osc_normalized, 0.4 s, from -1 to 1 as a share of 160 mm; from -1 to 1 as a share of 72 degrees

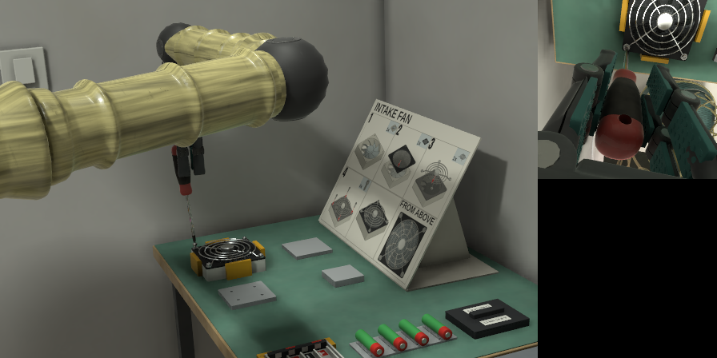R 704 255 206, 0 1 -100, -42 -91 0, 31. Base. Camera -109 -1119 631, 57 78 -28, 80 -60 -6

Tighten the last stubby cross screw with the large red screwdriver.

[-0.004, -0.013, -0.039, 0.002, 0.001, -0.293, 1.00, 0.000, 0.000, 0.000]
